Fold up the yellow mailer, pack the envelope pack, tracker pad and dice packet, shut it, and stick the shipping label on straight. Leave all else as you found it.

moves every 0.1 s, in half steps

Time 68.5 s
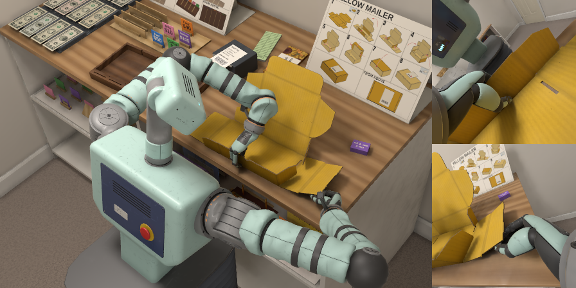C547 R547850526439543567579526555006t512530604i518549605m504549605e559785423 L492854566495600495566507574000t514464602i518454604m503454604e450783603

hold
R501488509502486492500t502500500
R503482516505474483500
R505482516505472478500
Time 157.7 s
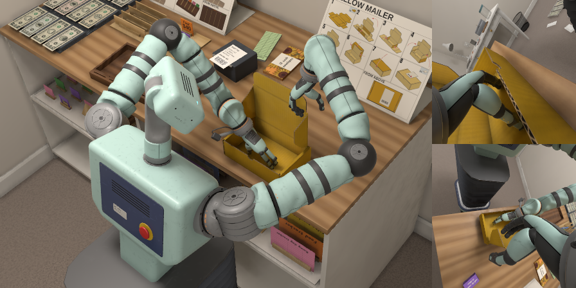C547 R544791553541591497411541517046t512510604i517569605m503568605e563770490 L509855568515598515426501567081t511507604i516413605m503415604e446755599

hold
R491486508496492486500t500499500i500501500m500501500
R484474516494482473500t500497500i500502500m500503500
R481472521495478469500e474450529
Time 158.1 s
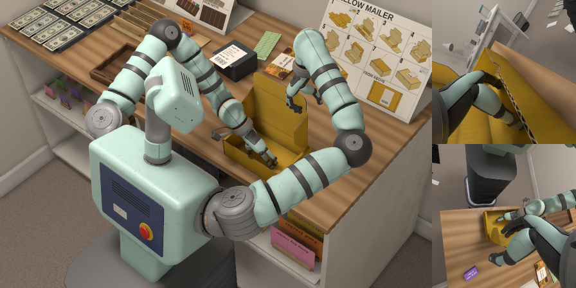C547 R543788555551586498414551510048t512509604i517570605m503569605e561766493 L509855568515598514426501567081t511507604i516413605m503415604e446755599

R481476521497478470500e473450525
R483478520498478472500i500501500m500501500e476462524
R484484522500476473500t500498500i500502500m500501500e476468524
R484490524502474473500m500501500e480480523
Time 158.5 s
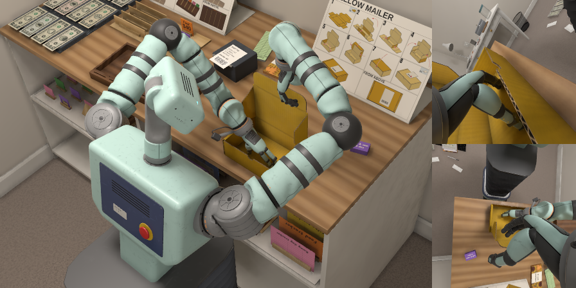C547 R540784560568573507427568495051t512507604i517571605m503571605e555756498 L509855568515598515426501567081t511507604i516413605m503415604e446755599

R484492524504472474500m500501500
R485498527503472476500m500501500 Lm500500501
R485502529505472478500e490504520
R485504529507472479500e491506516
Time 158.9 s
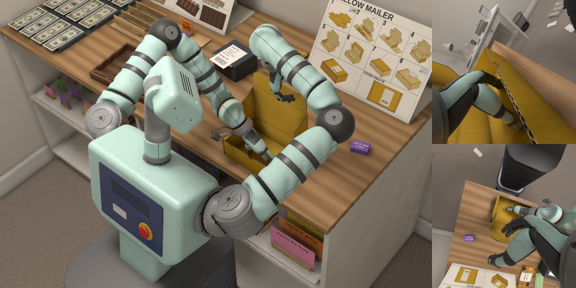C547 R536783567577557528446582483054t512506604i517572605m503572605e551755503 L509855568515598515426501567081t511507604i516413605m503415605e446755599

R485506527507470479500m500501500
R487506527507470479500
R490506526507472479500
R493502515504484487500
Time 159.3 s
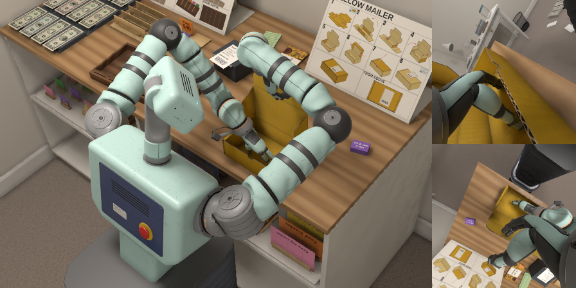C547 R533784573577544546462590478054t512506604i517572605m503573605e550760507 L509855568515598515426501567081t511507604i516413605m503415605e446755599

R497500503
hold
hold
R502526501493490510500
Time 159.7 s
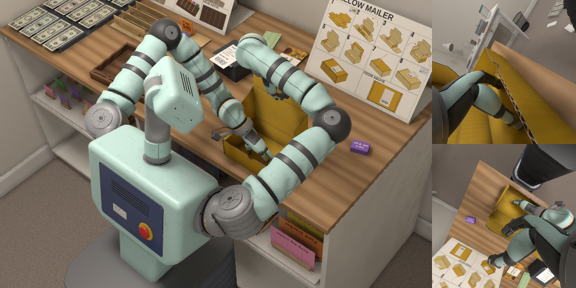C547 R533785574576543548464590476054t512506604i517572605m503573605e550760507 L509855568515598515426501567081t511507604i516413605m503415605e446755599

R502552501485480520500t500502500i500498500m500498500
R504556499484478522500
R503550497487480521500t500504500i500497500m500497500
R499530497488486517500t500506500i500494500m500495500
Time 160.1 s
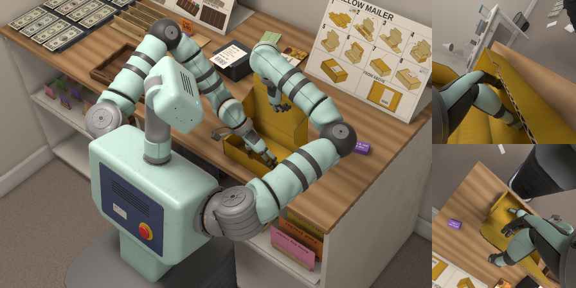C547 R533797573560560553455580460049t512509604i517570605m503571605e554772506 L509855568515598515426501567081t511507604i516413605m503415605e446755599

R499510497490490512500t500508500i500492500m500493500e501522503
R497502497493490508500t500505500i500495500m500490500e502516501
R497502497494490506500t500506500i500494500m500494500
R497500495495492503500t500498500i500491500m500494500
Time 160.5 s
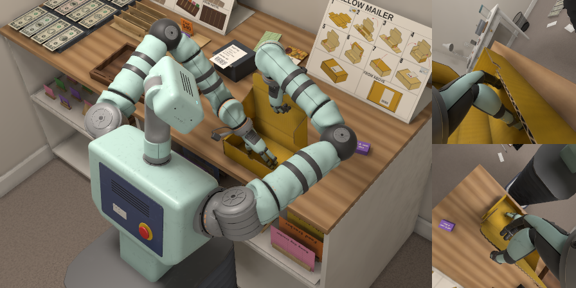C547 R532798573552567553454575452035t512515604i517562605m503562605e555774506 L509855568515598515426501567081t511507604i516413605m503415605e446755599

R497500495500494500500i500494500m500493500
R495504494506496494500i500491500m500493500
R494506494512498487500m500494500
R492506493516500484500m500495500
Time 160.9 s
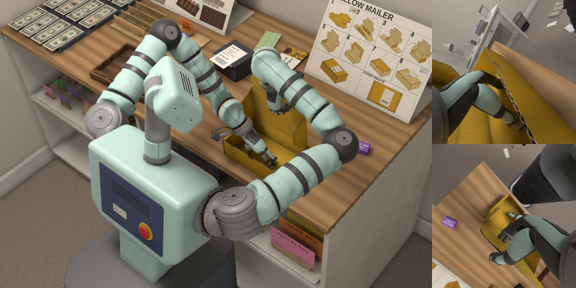C547 R531799572554561558459579455031t512511604i517553605m503555605e556776505 L509855568515598515426501567081t511507604i516413605m503415605e446755599

R492508491518500483500i500495500m500495500
R492510491521500481500i500496500m500495500
R494512494521500479500i500495500m500495500
R494514494522500478500i500495500m500501500
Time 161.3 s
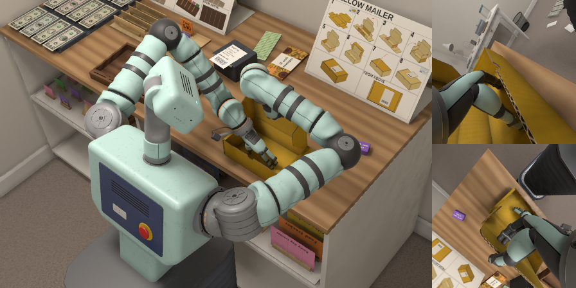C547 R529801570563540567473592471029t512507604i517548605m503549605e557779503 L509855568515598515426501567081t511507604i516413605m503415605e446755599

R495516494524500476500i500495500m500501500e503536499
R497518497524500476500t501509500i500498499m500498499
R497522497524500478500t501521498i500492496m500494498
R495524496518500483500t502532494i499488493m500491496
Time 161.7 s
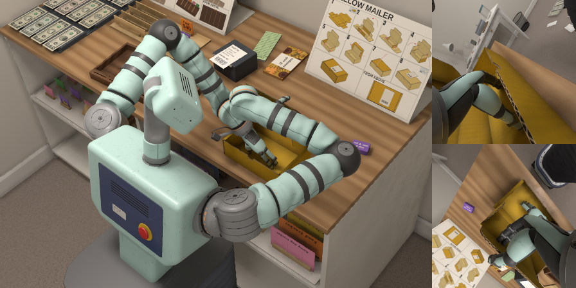C547 R528803569567518572488598487027t512507604i517544605m503547605e558785503 L509855568515598515426501567081t510507604i516413605m503415605e446755599

R495526494512500487500t502534493i499487493m501492496
R497526495507500492500t502526494i499490496m501493498
R497522497506500494500t501511498i500494499m500497500
R497526497t501503499i500499500m499501501
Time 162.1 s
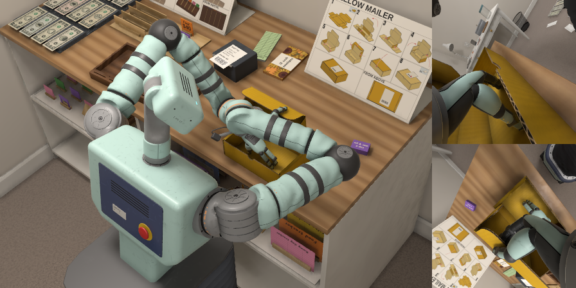C547 R527807567568506573496600495001t513522603i518533601m504539602e558789503 L509855568515598515426501567081t510507604i516413605m503415605e446755599

R500528500503502497500t500502499m499501501
R501530503t500503499i499502500m500502501
R501528503501500498500t500505499i500503501m500502501e497536497
R502518501t500506499i500504501m500503500
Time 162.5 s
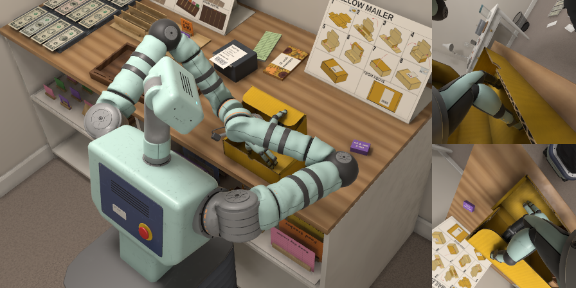C547 R527813567568504573498600497012t513514604i517535601m503541603e557795503 L509855568515598515426501567081t511507604i516413605m503415605e446755599

Rt500504499i500506501m500506500
Ri500506501m500506500
Rt500506498
R500502500500500500500t501508498i500502500
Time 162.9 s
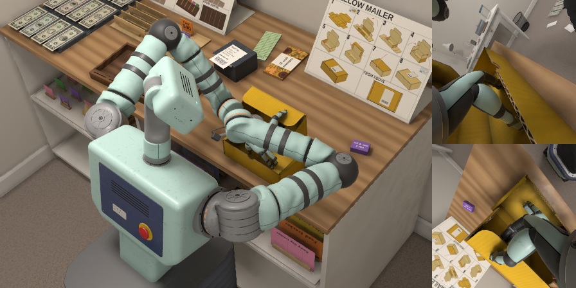C547 R527813567568504573498600497020t512511603i517541601m503547603e557796502 L509855568515598515426501567081t511507604i516413605m503415605e446755599

Rt501510498
Rt501510498
Rt501510498
Rt500511498
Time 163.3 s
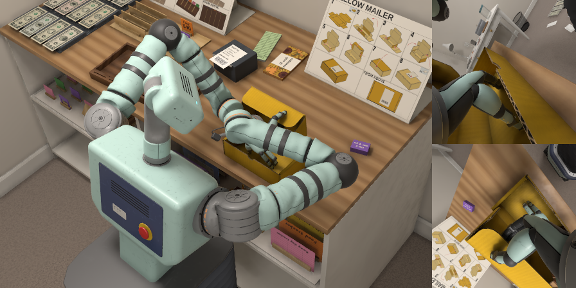C547 R527813567568503573498600498018t513514603i517542601m503548603e557796502 L509855568515598515426501567081t511507604i516413605m503415605e446755599

hold
hold
hold
R494474492492500506500t501511499
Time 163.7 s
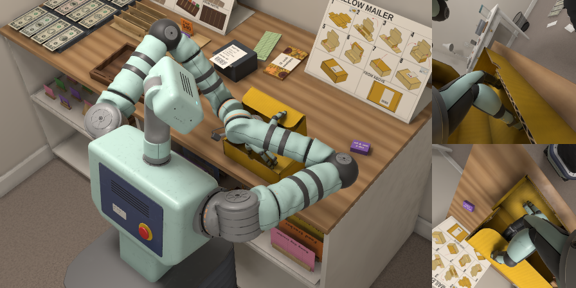C547 R526812567568504573497600497017t512515602i517542601m503548603e557796502 L509855568515598515426501567081t511507604i516413605m503415605e446755599

R483444480485500514500t500505501i500514503m500511501
R475426467479500519500t500499502i500518504m500514502
R470420455476502524500t500499502i501512503m500508502
R478430451475508526500t500492501i501510501m500507501
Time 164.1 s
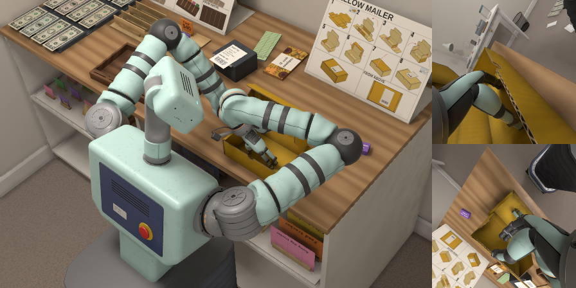C547 R521798558566525571483597482028t512517604i517557605m503559605e558774502 L509855568515598515426501567081t511507604i516413605m503415605e446755599

R489444455479514527500i501505500m500503500 L497506501
R505466464486524525500t500493500i500506500m500504500 L499468502502500501500
R517488472489530522500t500497500e505480477 L502422501504502499500
R522496471492532518500m500502500 L501394498505502497500t501501500i501500500
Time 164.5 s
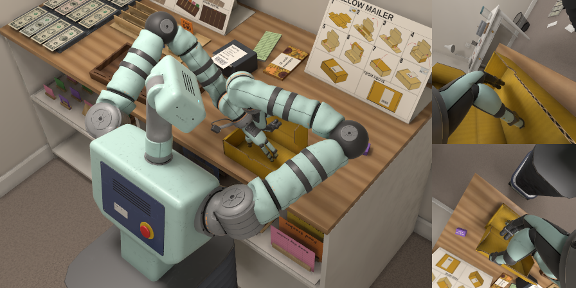C547 R523793551571542557464591477040t512511604i517563605m503563605e558762496 L509847569515598516426501568078t513506605i517415606m503415605e443748597

R522498469495532517500t500502500i500502500 L493396502t500499500i501500500m500502500
R524500472495532517500t500503500 L464424522496498499500t500498501i500499500m500501500
R524502476494532519500m500501500 L434456544490496499500t500491502i500503501m500503500
R524502478494532519500 L419476558487496500500t500497500i500502500m500504500e389518553
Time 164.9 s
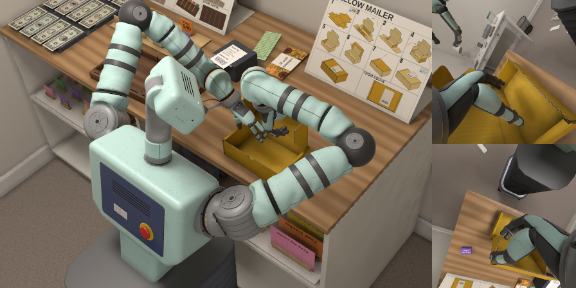C547 R530794544575556534445582485039t512513604i517565605m503564605e561760489 L500830575517598513425504566072t513502606i518416606m503417605e427737597

R524502478495532517500 L414486565487494502500i500502500m500505500e382528548
R527502475495532517500 L416488568487492502500i500500499m500504500
R527500473495532517500m500501500 L421486569485492501500t500500499i500500499m500504500
R528500471495532517500 L431486577482492503500t500498499i500503498
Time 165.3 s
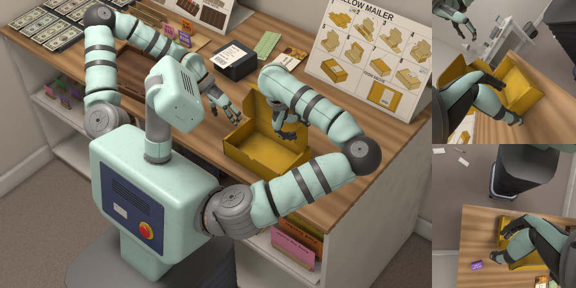C547 R536795538573567513432574497039t512513604i517565605m503565605e563759481 L482827590517599503422512561066t513501605i517422607m503422605e400744605

R527502473495532517500i500501500 L439486586482492503500t500497500i500503498m500503500e411558516
R529502474497534516500 L443486593482492505500t500499500i500492498m500501500e425560512
R529500474499534516500t500499500i500501500m500501500 L448488591482490505500t500489500i500497500m500504499e450544505
R529500474500534515500 L468492553t500498500i500501499m500501500
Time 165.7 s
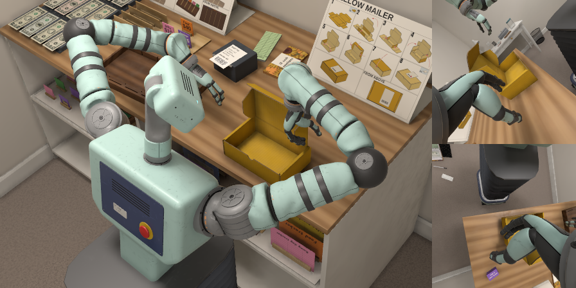C547 R542796532564577493425564514040t512513604i517566605m503566605e565760472 L470824608516598490418518554060t513495605i517419606m503425605e383755607

R532500472500534515500i500501500m500501500 L491496516497498501500i500502499
R531500468502534513500t500499500 Li500501499
R531500468505534512500t500498500i500502500m500502500 Li500502500
R530498472505534512500
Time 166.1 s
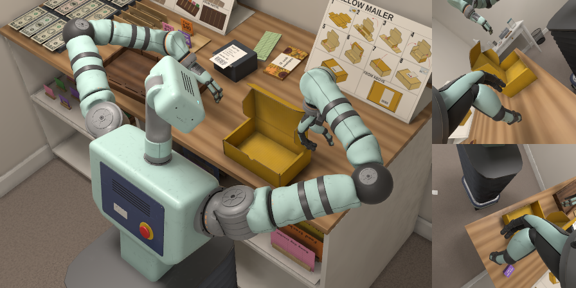C547 R549797525552583479425556536043t512512604i517567605m503567605e566761462 L470824609515598490418518554060t513497605i517423605m503425605e382755607

R529496474505534512500i500502500
R532498472507534511500
R530498472508534509500t500498500i500502500m500501500
R528496471508534509500 L499496497
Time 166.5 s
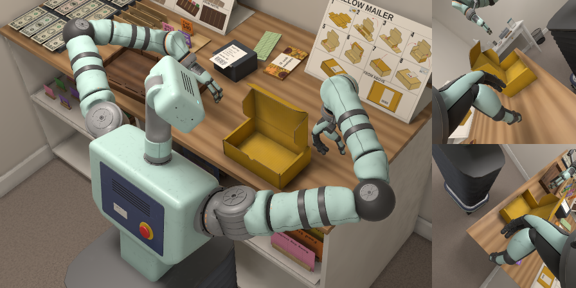C547 R556797519538588472433547557046t512510604i517569605m503568605e565762451 L470824609515598490418518554060t513497605i517424606m503425605e382755607

R527496473508534509500m500502500
R527496475508534507500
R524496476510534507500t501498500i500501500m500502500
R522496478513534506500
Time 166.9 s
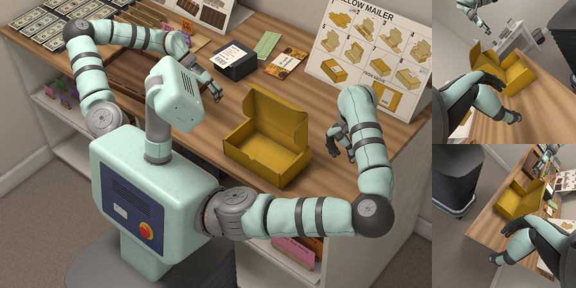C547 R562796514524592470448538577049t513509604i517570605m503570605e563762441 L470824609515598490418518554060t513497605i517424606m503425605e382755607

R521494479511534506500i500502500
R519494481511534506500t500499500
R516496482513534504500t500499500m500501500
R514494483514534502500
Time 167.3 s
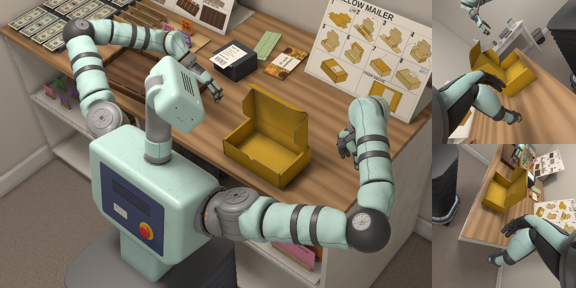C547 R565796511514595473467530589051t513507604i517571605m503571605e559762432 L470824609515598490418518554060t513497605i517424606m503425605e382755607

R511494485514534502500t500499500i500501500m500502500
R511494487516532503500t500499500
R511494487516532501500t500498500i500502500
R509492486515534500500t500499500
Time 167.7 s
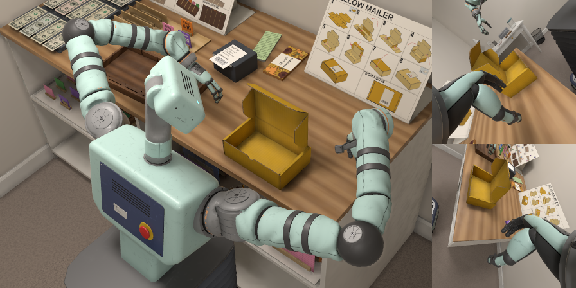C547 R568795508506598482491518598054t513506604i518572605m503573605e554760423 L470824609515598490418518554060t513497605i517424606m503425605e383755607

R508492488515534500500t500499500m500501500
R508494488516532501500t500499500
R508494488516532501500i500501500
R508494488516534503500t500499500
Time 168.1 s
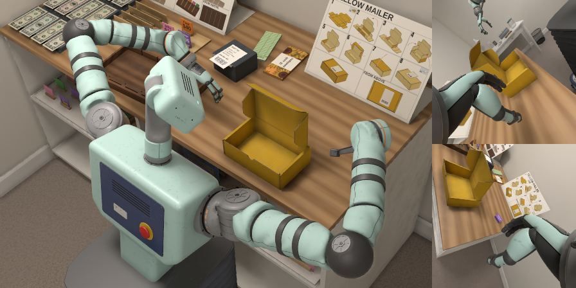C547 R570794506501600495519505598056t513505604i518574605m503573605e547759416 L470824609515598490418518554060t513497605i517424606m503425605e383755607

R508494488514532502500
R505496491508518501500
hold
hold
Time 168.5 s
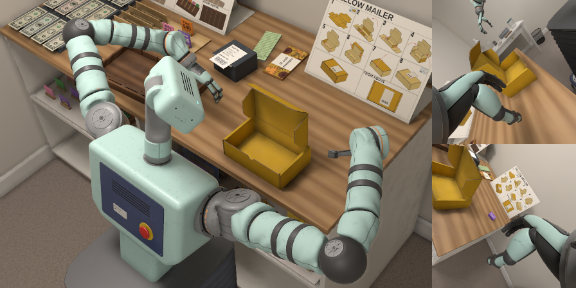C547 R571794505500600500531500595056t513505604i518574605m503573605e544758413 L470824609515598490418518554060t513497605i517424606m503425605e383755607

hold
hold
R497496497
R497494497 L499498496
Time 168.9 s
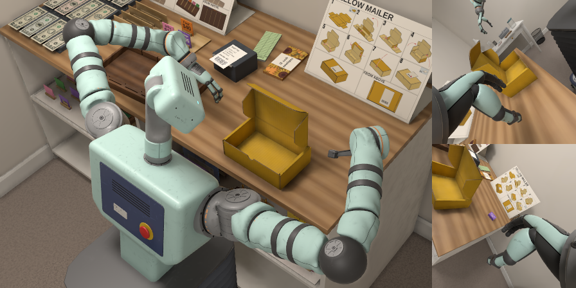C547 R571794505500600500531500595056t513505604i518574605m503573605e544758413 L470824609515598490418518554060t513497605i517424606m503425605e383755607

hold
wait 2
Lt500501500i500498500m500499500
Lt500509499i500489497m500493499
Lt499521495i500478492m500482495
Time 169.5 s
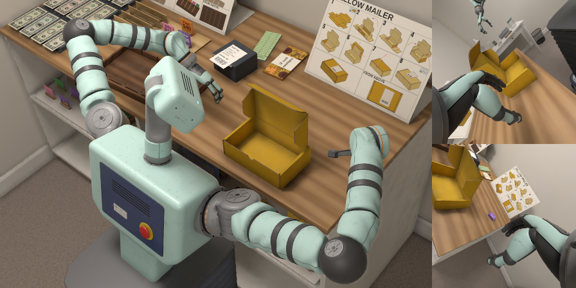C547 R571794505500600500530500595056t513505604i518574605m503573605e544758413 L470824609515598490418518554064t513499605i517421605m503423605e383755607

Lt500529488i500471486m500473490
Lt499524488i500479489m500475489
Lt500515488i500486491
Lm500490494
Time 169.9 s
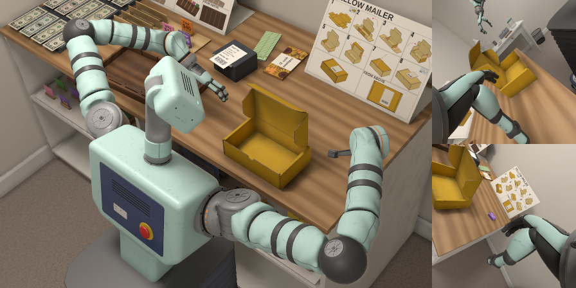C547 R571794505500600500530500595056t513505604i518574605m503573605e544758413 L470824609515598490418518554081t512528593i517393592m503395594e383755607

Lt501503496
hold
L500496500
L510490507502498494500
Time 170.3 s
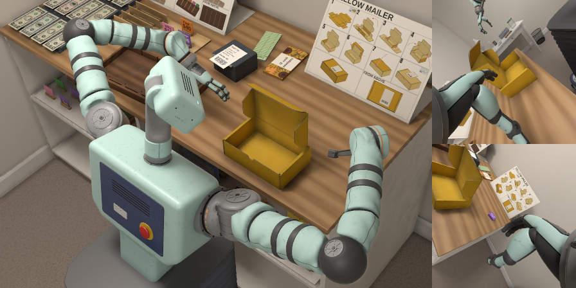C547 R571794505500600500530500595056t513505604i518574605m503573605e544758413 L470824609515598490418518554081t513531589i517390590m503390591e383755607

L529480520507496483500
L552466533513492473500
L570452550518486464500e523500507
L584436567522480457500e529502509
